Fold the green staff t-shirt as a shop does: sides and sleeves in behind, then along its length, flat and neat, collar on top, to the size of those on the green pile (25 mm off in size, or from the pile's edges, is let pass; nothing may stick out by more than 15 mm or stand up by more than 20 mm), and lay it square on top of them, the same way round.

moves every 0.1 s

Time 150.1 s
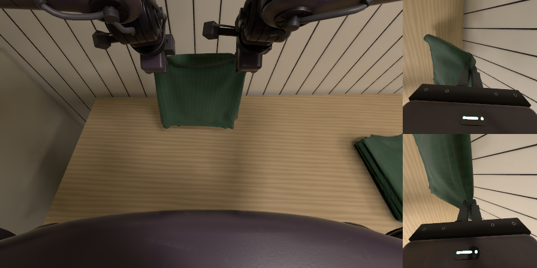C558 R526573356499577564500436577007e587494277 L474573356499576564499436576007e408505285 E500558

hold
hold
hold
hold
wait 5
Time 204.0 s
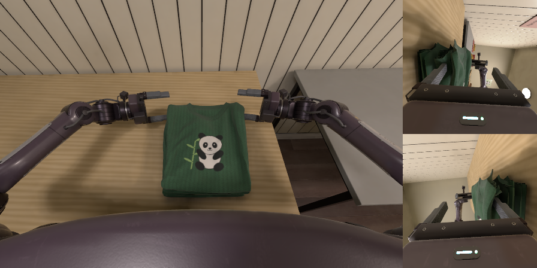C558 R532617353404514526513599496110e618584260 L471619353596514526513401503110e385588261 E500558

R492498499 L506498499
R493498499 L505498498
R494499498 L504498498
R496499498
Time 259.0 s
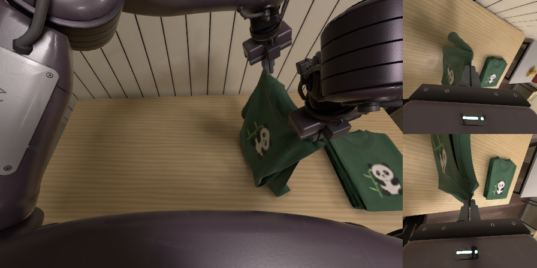C558 R567588301539591510589459522003e598493261 L553588360539592510589460522002e468515298 E500558

R485513498500504501500 L492513499500503500500
R484515498500504501500 L491515499500504501500
R482516497500503501500 L489516499500504501500
R480518497500504501500 L488518499500504500500
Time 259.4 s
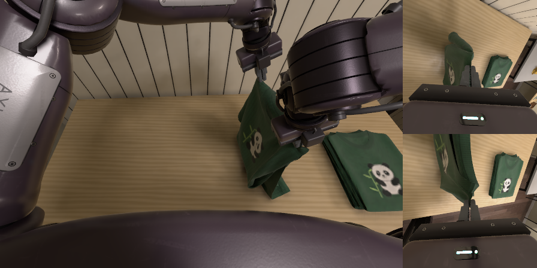C558 R561595300539592507590461517003e593493269 L549595360539592507590461517002e466517300 E500558

R479519498500505501500 L488519499500504500500
R478520498500504501500e478504524 L487520499500504501500
R479520498501504501500 L487520499501504501500
R479520497501504501500 L487521498501505501500
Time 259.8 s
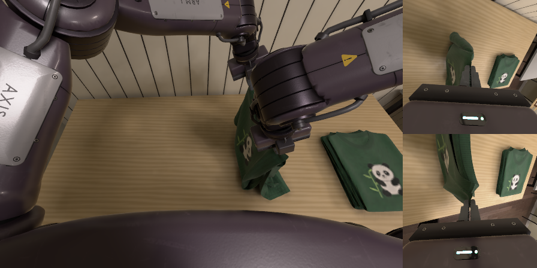C558 R552605300538592505592461511003e583495280 L545605360538592505592462511002e463520302 E500558

R479521497500504501500 L487521498500504501500e495514507
R480520498500503501500 L487520499500503500500e494515508
R481519498500503501500 L486519499500503500500
R482518498 L486518498500503500500
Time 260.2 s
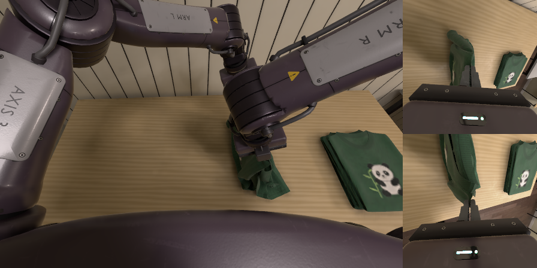C558 R544614300538593503592462507003e574500290 L539614360538593503592462506002e459525305 E500558

R483517498500502500500 L487517498500502500500
R484516498 L487516498
R484516499 L487516498500501500500
R484517499500501500500 L486516499e492514505
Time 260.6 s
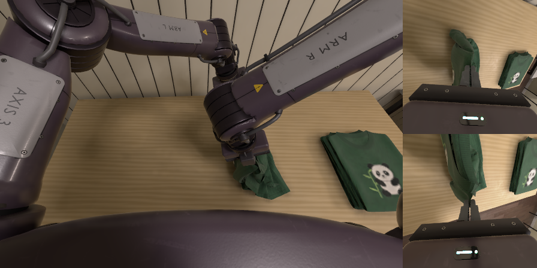C558 R537622300538593502592462505003e565506296 L534622360538593502593462505002e456528306 E500558

R484518498 L485517499500501500500e491514505
R483518498501501501500 L485518498e492512504
R483518498501501501500 L484518498501501500500e493511504
R483519498500501500500 L484519498
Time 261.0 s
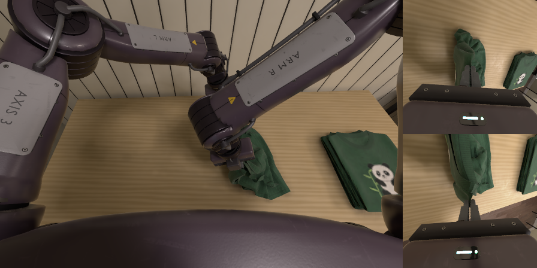C558 R530630299537593502593463504003e557512301 L527630360538593502593462504002e451532308 E500558

R482519499500501500500 L484518498500501500500
R482519499 L484520498e491518504
R483519499 L484519499500501500500e490517503
R483519498500501500500 L483519498e489518503
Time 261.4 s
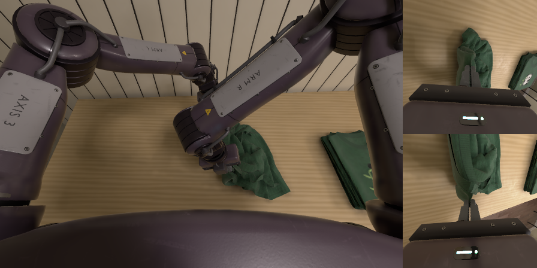C558 R522639299538593501593462503003e548520304 L521639360538593501593462502002e446537309 E500558

R483519498 L484518498e491519502
R482519498 L484518499
R484518498 L484519498500501500500
R485516499501501501500e491523505 L485517498
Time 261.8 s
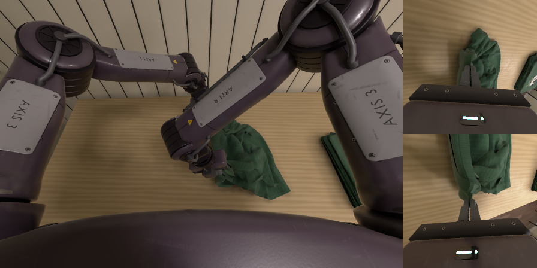C558 R515647299538593501593462502003e539527305 L514647360538593500593462502002e442543310 E500558

R486517499e491523504 L486516499e494513501
R486517499e487520501 L487516499501501501500e494517500
R486515499e490521501 L488515498
R488513499500501500500e495523502 L488513498
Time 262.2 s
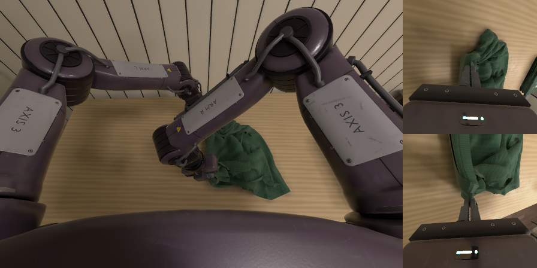C558 R508655299537593500593463501003e535538306 L508655360537593501593463501002e438549310 E500558

R489512498e493519500 L490512498
R491511498e491514498 L491511499
R492510499 L492509499
R493508499 L493507498e498510500
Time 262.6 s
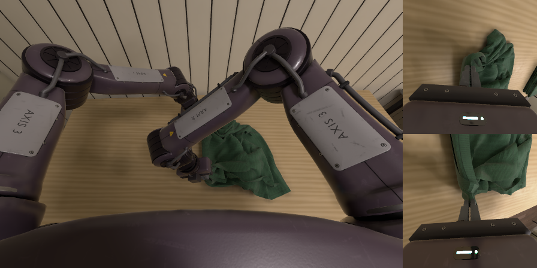C558 R504659299538593500593462501003e532544306 L504659360537593501593463501002e436552310 E500558

R495506499 L495506498500501500500e499512500
R497504499 L497504499
R498502499 L498503499
hold
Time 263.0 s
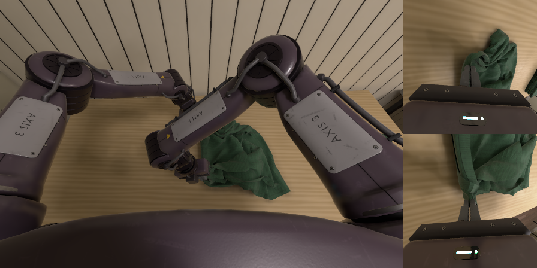C558 R503661299538593500593462501003e530546305 L502662360537593500593463500002e435555310 E500558

hold
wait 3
R502500499 L502499499
L503499499
R502500499
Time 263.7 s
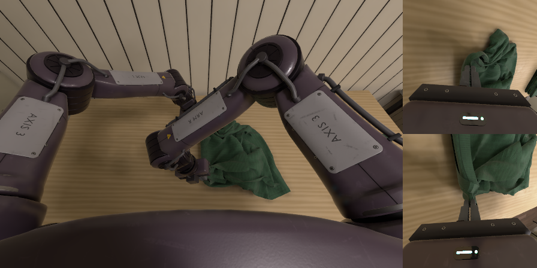C558 R503661299538593500593462501003e530546305 L503661360537593500593463500002e435555310 E500558

hold
hold
hold
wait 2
B500504500
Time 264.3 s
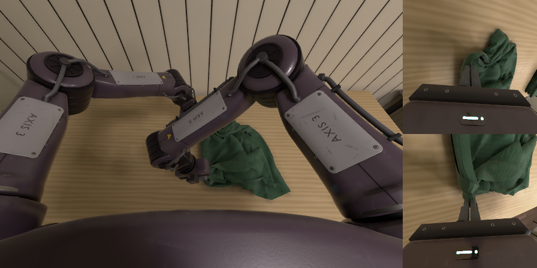C558 R503661299537593500593463501003e530546305 L503661360537593500593463500002e435555310 E500558

B501514500
B501526500
B502537500
B502546500
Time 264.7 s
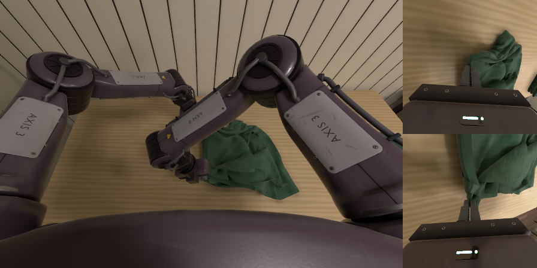C558 R502661299537593500593463501003e530546305 L502661360537593501593463500002e436555310 E500558

B503551501
B503553501
B502552500
B502549500
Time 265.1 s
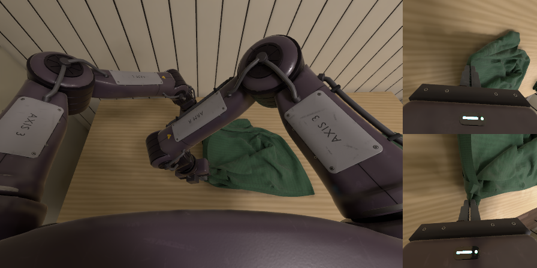C558 R503662299538593500593462501003e533546305 L503662360538593500593462500002e439555309 E500558

B502542500
B502532500
B501522500
B500510500
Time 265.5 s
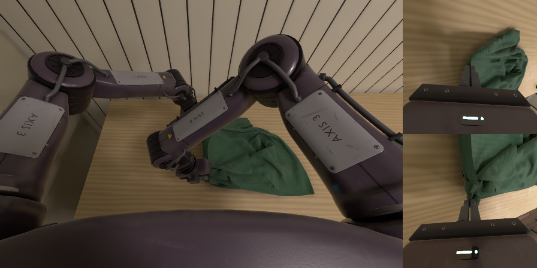C558 R504661299538593500593462501003e533546305 L504661360538593500593462500002e438555310 E500558

hold
hold
hold
hold
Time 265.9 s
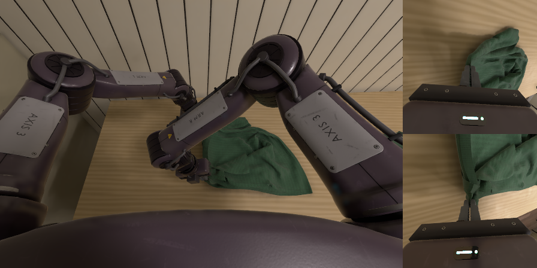C558 R503661299537593500593463501003e529546306 L503661360537593501593463500002e434555310 E500558

hold
hold
hold
hold
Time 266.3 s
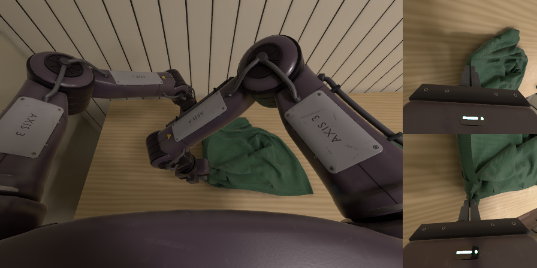C558 R503661299538593500593462501003e530546305 L503661360537593500593463500002e436555310 E500558

hold
hold
hold
R500500499 L500500499
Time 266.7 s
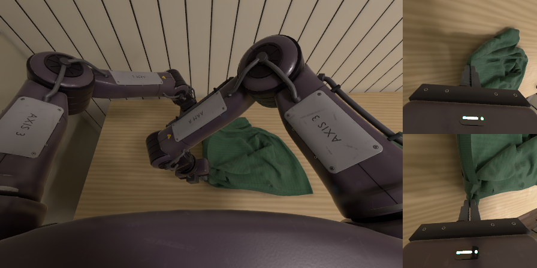C558 R503661299538593500593462501003e530546305 L503661360537593500593463500002e435555310 E500558

R500502499 L500502498
R500504498 L500504498
R500506498e501510501 L499505498
R499508497e503514500 L499507497
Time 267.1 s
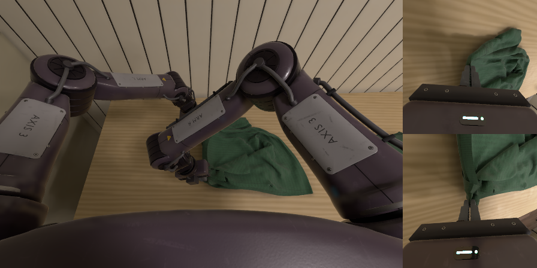C558 R503664299538593500593462501003e530549305 L502664360537593501593463500002e436556310 E500558

R499509497e501513500 L499509497
R499509497e498511499 L498510497
R498510497e498510498 L498510497
R498511497e500514499 L499510497
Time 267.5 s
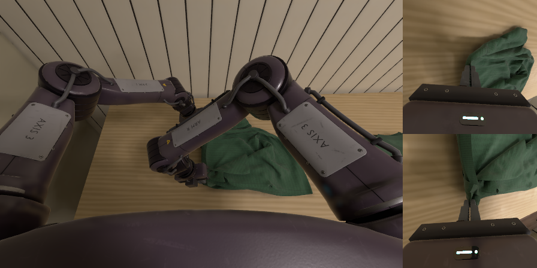C558 R502669298538593500593462501003e529554305 L502669359537593500593463500002e436559309 E500558

R499511497e500514499 L499511496
R499509497e502513499 L499509497
R499509497e500512498 L499508498
R499508497e499510498 L499508497
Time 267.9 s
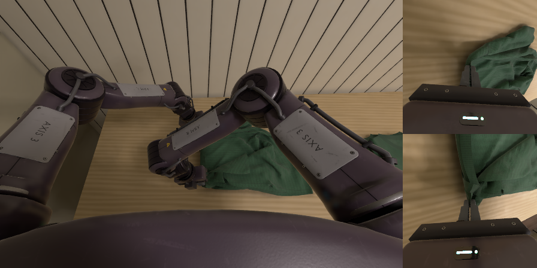C558 R501673297538593500593462501003e529559304 L501673358537593500593463500002e437562309 E500558

R499506498 L499506498
R500504498 L499504498
R500503499 L500502498
hold
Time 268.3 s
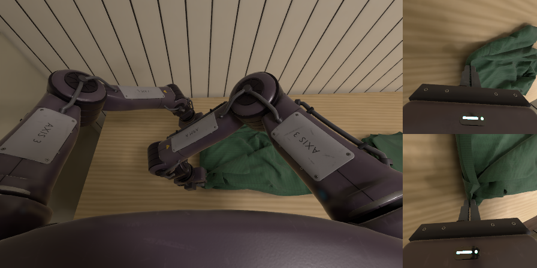C558 R501675297538593500593462501003e528561304 L501675358537593501593463500002e437563309 E500558

R501500499
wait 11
R500500499500501501500 L500501499
R499501499 L499502499499501500500
R498503499 L498503498e502509498
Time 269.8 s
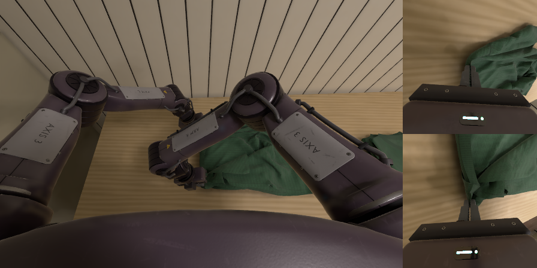C558 R500675297537593500593463500003e529562304 L500676358537593500593463500002e437564309 E500558

R498505499 L497504499500500500500e501510498
R497506499501500500500 L496505499e501508498
R496506499e498509497 L496505499
R496506498e500512497 L497505499
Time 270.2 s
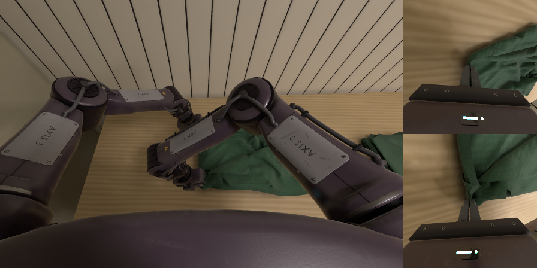C558 R499678297537593500593463500003e527564303 L499678358538593499593462500002e437567308 E500558

R498505499e499512497 L498505499
R498504499e501509498 L498504498
Re502508499 L498502498
R500500499
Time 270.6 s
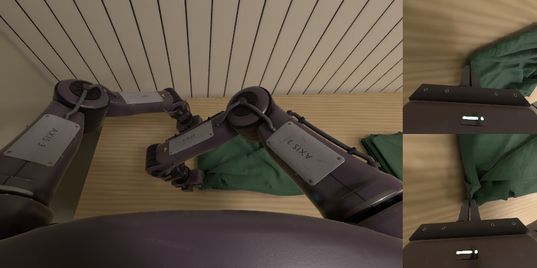C558 R498680296537593500593463500003e527568302 L497680358538593499593462500002e437568307 E500558

R500500499
hold
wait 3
R500499499500500500510 L501499499500500500510
R500499499500500500514 L500499499500500501515
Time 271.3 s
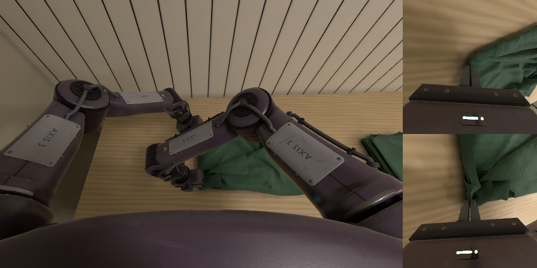C558 R497680297537593500593463500003e527569302 L497680358538593499593462500002e437568308 E500558

R500500499500500501500
R500500499500500501520 L499499499501500501520
R500499499500500501500 L499499498501500501500
R499499499500500502507 L499499498500500502507
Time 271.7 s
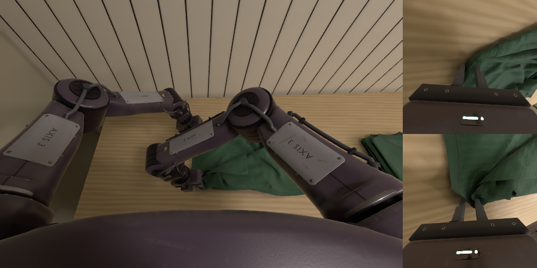C558 R497680296536593500593464500030e528569302 L497680358536593500593464500029e437568308 E500558

R499499499 L499499498500500502500
R499499499500500501503 L499498499500500502503
R499498499500500502500 L498498499500500502500
R499497499500500503504 L499497499500500502504
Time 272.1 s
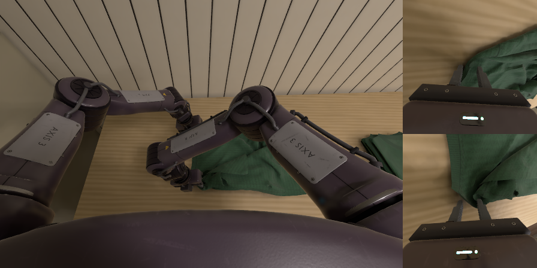C558 R496680296533594500594467500037e529568302 L496680358533594500594467500037e438567308 E500558

R499496499500500503500 L499496498500500503500
R498495499500500503503 L498494498500500504503
R498494499500500504500 L498493499501500504500
R498493499500500504504 L498492499501500504504
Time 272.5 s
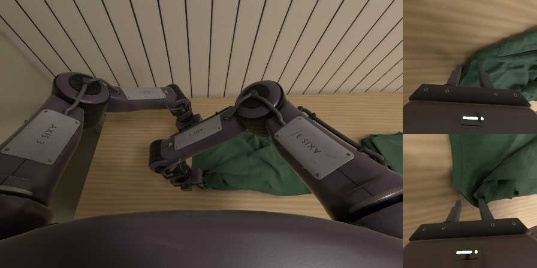C558 R495677296528596500596472500044e532566304 L495678358528596501596472500044e438565308 E500558

R499492499500500504500 L499492498500500504500
R499492499500500504500 L499491499500500504500
R500491499500501504500 L499491499500500504500
R502490499500501504500 L500490499500499504500
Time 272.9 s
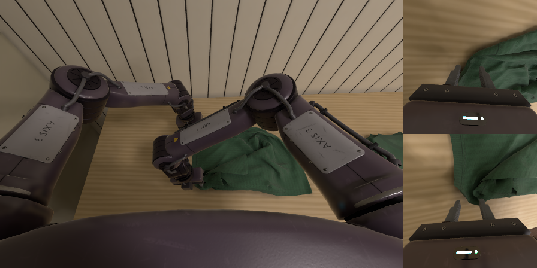C558 R494674296522597500597478499044e536564306 L494674358522597501597478500044e439561309 E500558

R503488498500502504500 L500487498500499504500
R503486497500502504500 L501485498500499504500
R504484496501503504500 L501484499499499504500
R505483497501504504500 L502483498499499504500
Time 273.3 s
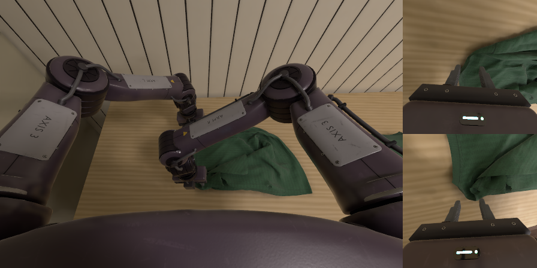C558 R495667295516599500599484495044e543560308 L494668358516599500599484502044e441557310 E500558

R506482497500504504500 L502481499500499504500
R506481496500504504500 L501480499500499504500
R507481495501505504500 L501480499500499504500
R507480496501505504500 L501481498500498504500
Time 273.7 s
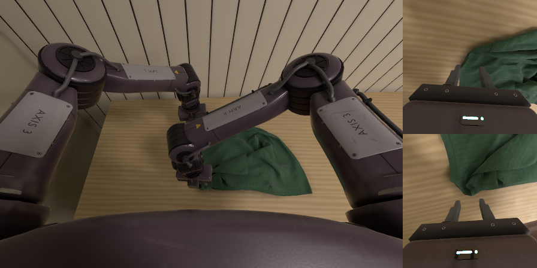C558 R498659294510600500599490488044e552556310 L495659358511599501599489504044e442551310 E500558

R507480496500505503500 L502480498500498504500
R507481496500505503500 L502480498499498504500
R507482496500505503500 L502481499499498504500
R506483496500505503500 L502483499500499504500
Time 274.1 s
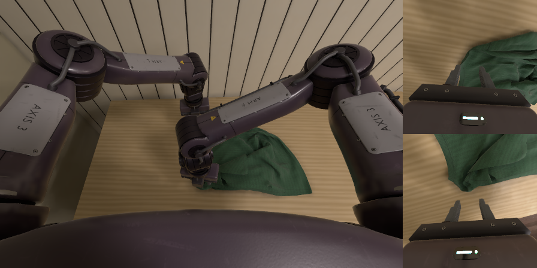C558 R501651293505600499598495481044e560552310 L495651358504600500600496507044e445546310 E500558

R506485496500504503500e515490499 L501484498500499503500
R505486496500503503500 L501486498500499503500
R504488497500503502500 L500488499500499502500
R504490497500503501500 L500490499500499502500
